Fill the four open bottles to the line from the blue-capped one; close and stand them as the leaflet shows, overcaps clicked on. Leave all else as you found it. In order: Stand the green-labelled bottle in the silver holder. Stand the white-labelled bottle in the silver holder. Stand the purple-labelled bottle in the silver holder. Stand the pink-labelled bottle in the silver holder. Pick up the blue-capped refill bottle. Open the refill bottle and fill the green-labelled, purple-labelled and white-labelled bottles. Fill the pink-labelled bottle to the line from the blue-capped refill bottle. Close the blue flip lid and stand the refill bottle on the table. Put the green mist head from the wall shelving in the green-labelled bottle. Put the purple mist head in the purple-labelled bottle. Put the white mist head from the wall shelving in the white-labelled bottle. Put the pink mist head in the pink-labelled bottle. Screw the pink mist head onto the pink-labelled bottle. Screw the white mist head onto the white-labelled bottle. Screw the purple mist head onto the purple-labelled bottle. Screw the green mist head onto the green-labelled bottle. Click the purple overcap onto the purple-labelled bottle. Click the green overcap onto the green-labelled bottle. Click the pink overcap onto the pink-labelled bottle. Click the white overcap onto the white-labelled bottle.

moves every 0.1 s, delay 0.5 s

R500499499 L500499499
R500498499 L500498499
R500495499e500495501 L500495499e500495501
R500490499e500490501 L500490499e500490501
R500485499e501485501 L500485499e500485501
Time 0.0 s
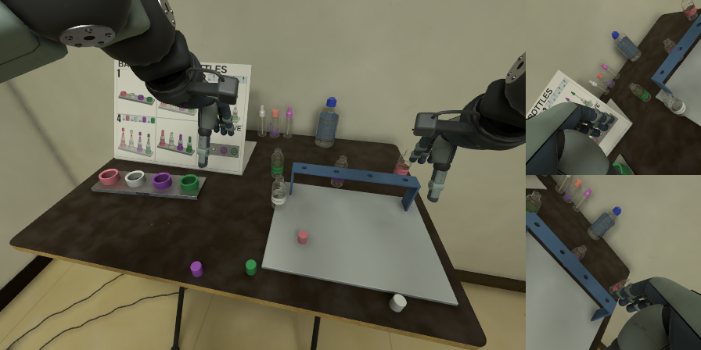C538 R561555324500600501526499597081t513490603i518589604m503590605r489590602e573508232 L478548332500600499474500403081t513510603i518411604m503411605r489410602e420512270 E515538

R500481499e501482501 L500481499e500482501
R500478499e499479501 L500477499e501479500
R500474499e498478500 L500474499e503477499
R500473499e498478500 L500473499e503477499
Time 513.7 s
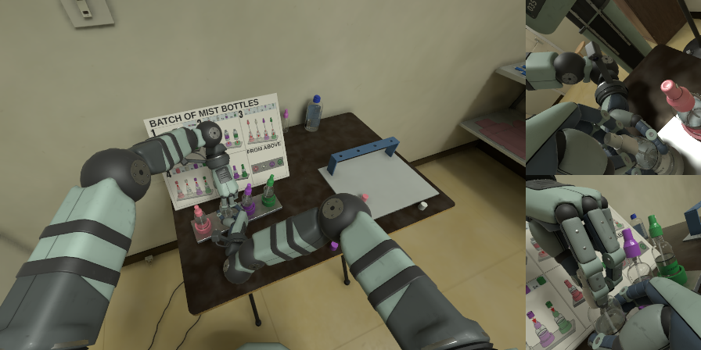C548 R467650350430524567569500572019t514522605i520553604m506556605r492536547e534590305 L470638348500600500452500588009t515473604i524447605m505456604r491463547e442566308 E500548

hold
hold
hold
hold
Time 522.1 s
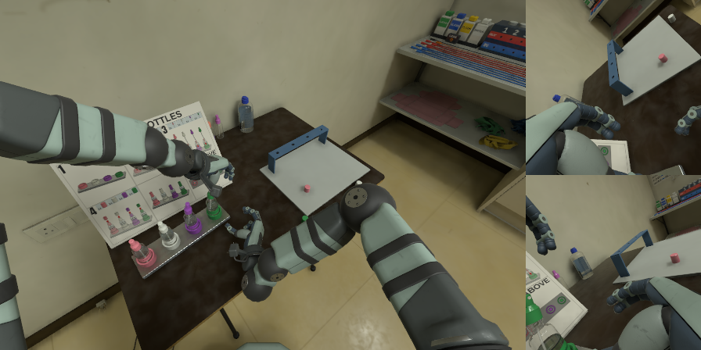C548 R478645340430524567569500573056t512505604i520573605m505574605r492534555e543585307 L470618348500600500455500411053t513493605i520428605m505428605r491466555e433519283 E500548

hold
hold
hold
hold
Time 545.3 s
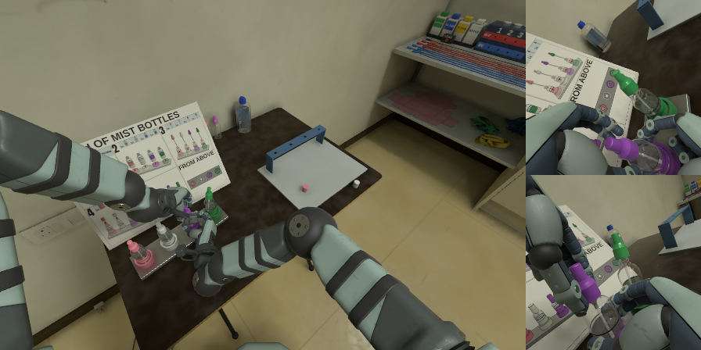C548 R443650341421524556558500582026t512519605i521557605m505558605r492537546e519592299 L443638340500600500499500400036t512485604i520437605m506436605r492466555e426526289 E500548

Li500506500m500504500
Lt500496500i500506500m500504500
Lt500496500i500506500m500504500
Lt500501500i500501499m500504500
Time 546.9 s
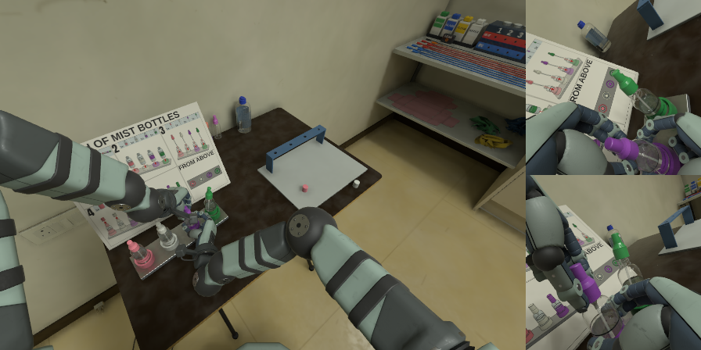C548 R443650341421524556558500582026t512519605i521557605m505558605r492537546e519592299 L443638340500600500499500400016t512479604i519447605m506454606r492466555e426526289 E500548

L499500499500548500500t502485495i498512496m500505497r500500498
L501500499500549500500t502483494i498513495m500505497r500500498
L502499499500549501500t502481493i498514495m499505498r500500498
L501499499500549501500t503481493i497516494r500500498
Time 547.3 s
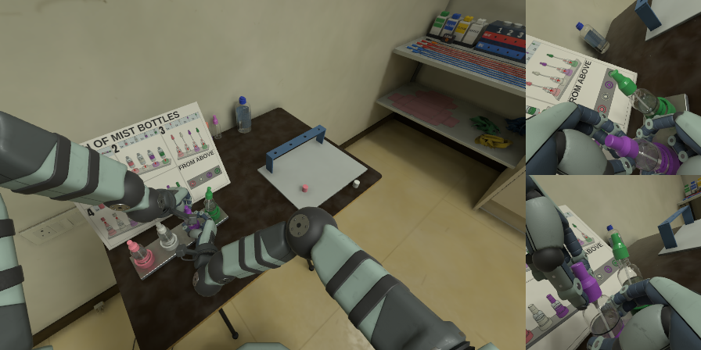C548 R443650341421524556558500582026t513519605i521557605m505558605r492537546e519592299 L443638340500600500488500401010t512474604i520447606m505457604r492466553e420527287 E500548

L501500499500549501500t503480492i497518493r500500498
L501500499500549501500t504481493i497519493m500502500r500499498
Rt503528491 L501499498500549501500i498520493
L501499498500548501500
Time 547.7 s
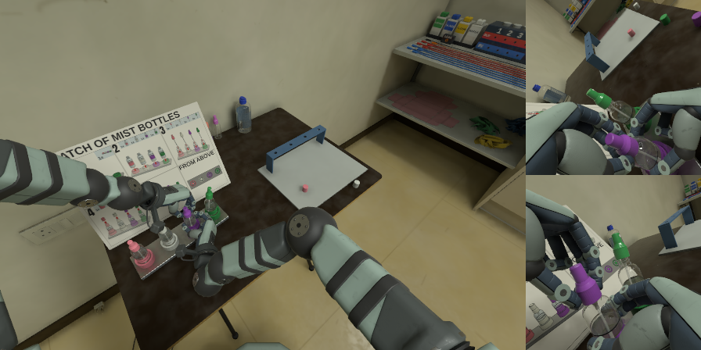C548 R444650341421524556558500582025t512519605i521557605m505558605r492537546e519592300 L443638340500600500433500426007t512473603i520447605m505459602r492466551e413531287 E500548

L502500498500549502500
L502500498501549502500i495520492m500501499r499499499
L502499498501549502500
L502499498501548502500t507482493
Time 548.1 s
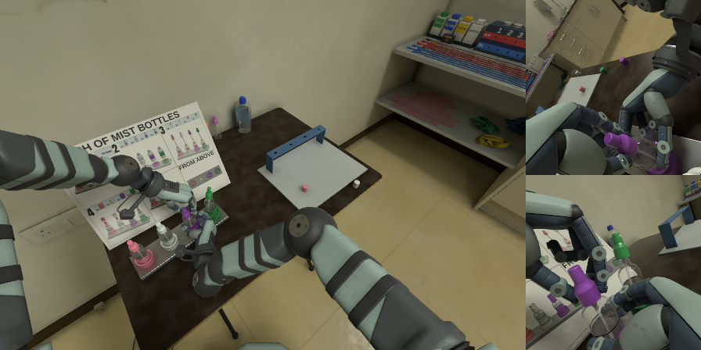C548 R443650341421524556558500582026t512519605i521556605m505558605r492537546e519592299 L444638340500600501400500499005t511471603i520446606m504461602r492465548e417541295 E500548

L502499498501548502500
L503499498501548502500t508482492i496521491m500500501
L503499499501548502500
Rt504529490i497488496m500488496 L503500498501549502500
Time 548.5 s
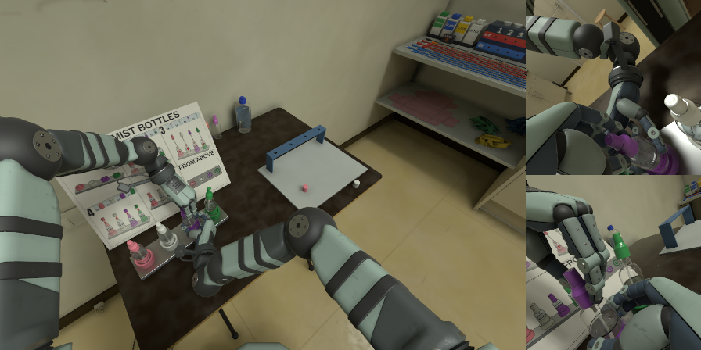C548 R443650341421524556558500582026t512518605i521556605m505558605r492537546e519592299 L444638340500600503425498567004t509470603i522447606m504461603r491464547e427549302 E500548

L503499498502549502500t510483493i489519492m500505496
L503498498502539501500
L503497498501520500500t511483493i489520491
L501498499501506500500t512482493i489519491
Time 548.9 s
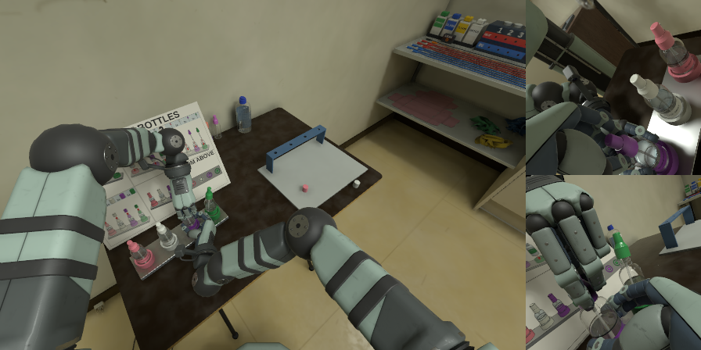C548 R443650341421524556558500582026t512518605i521556605m505557605r492537546e519592299 L444638339501600504479496598004t510470603i523447606m504461603r491464547e438553305 E500548

hold
Lt511486495i495514494m500499500
Lt510484494i495516493m500499500
Rt500527491i499485496 Lt509481492i496518492m500501499
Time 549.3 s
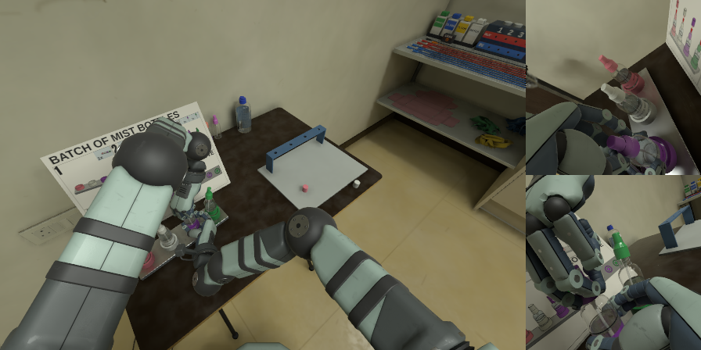C548 R443650341421524556558500581026t514519605i519558605m505558605r492537546e519592299 L445638339502600504545495589001t509470603i527450605m505463602r491464547e462556304 E500548

Lt507479491
Li497519493
Lt504479491i496519492
hold
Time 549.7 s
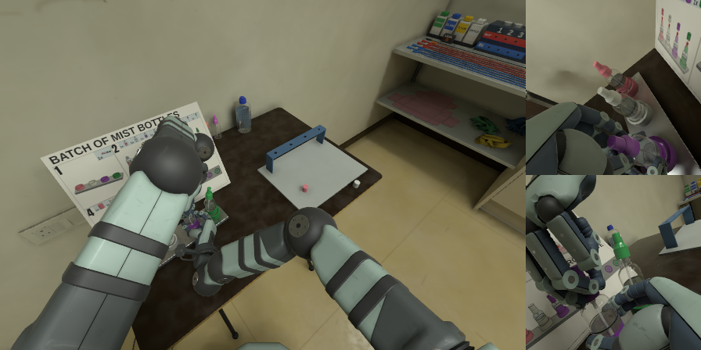C548 R443650341421524556558500581026t515519605i519558605m506558605r492537546e519592299 L445638339503600504550495586004t513472604i521447606m505464601r491464547e465556303 E500548

hold
hold
hold
hold
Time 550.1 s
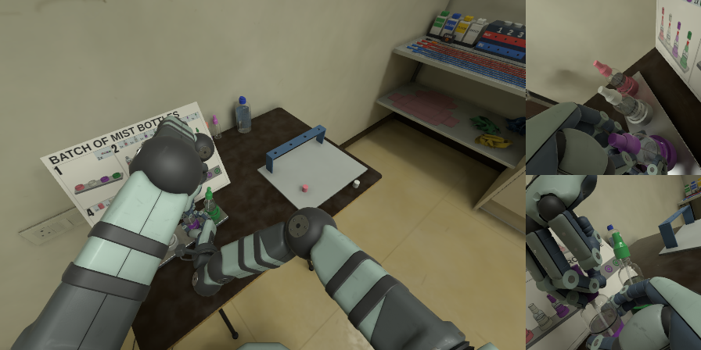C548 R443650341421524556558500582026t514519605i520558606m506558605r492537546e519592299 L445638339503600504550495587005t516473604i521447606m505465600r491464547e465556303 E500548

hold
hold
Lt505484494i495517493
Lt502494498i498506498
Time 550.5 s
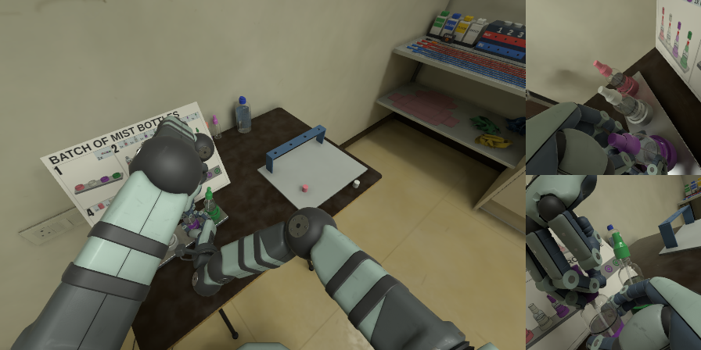C548 R443650341421524556558500581026t514519605i521558606m506558605r492537546e519592299 L445638339503600504550495587004t515472604i523447606m505465600r491464547e465556303 E500548

Lt500501500i500499500
Lm500499500
Lm500498500
Lt501500500i500499500
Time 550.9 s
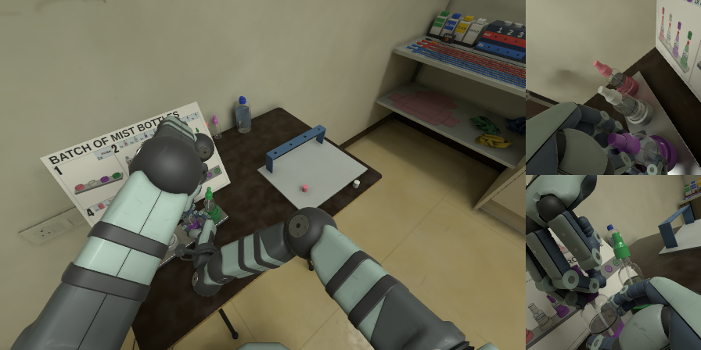C548 R443650341421524556558500581026t514519605i521558606m506558605r492537546e519592299 L445638339503600504550495587004t515472604i523447606m505465600r491464547e465556303 E500548

Rt499527491 Lt501502500i500498500m501496501
Lt501506500i500495500m502488503r500501502
Lt500510500i499492499m503478504r500501504
Lt499511500i499489499m502473504r500500505
